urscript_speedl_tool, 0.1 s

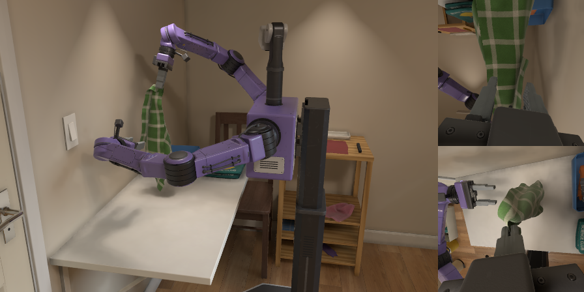R -242 265 1625, -23 94 -24, 12 28 95, 2. L -329 473 1510, 31 18 93, -91 -21 35, 44. Base. Camera 1526, 0 31 95, 100 0 0

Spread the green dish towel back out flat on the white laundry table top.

speedl(in_tool([0.000, 0.006, -0.003, 0.11, -0.15, -0.49]), a=5) # right
rq_move(255) # right
speedl(in_tool([0.000, 0.000, 0.000, 0.00, 0.00, 0.00]), a=5) # left
rq_move(136) # left
set_base([0.000, 0.000, 0.00])
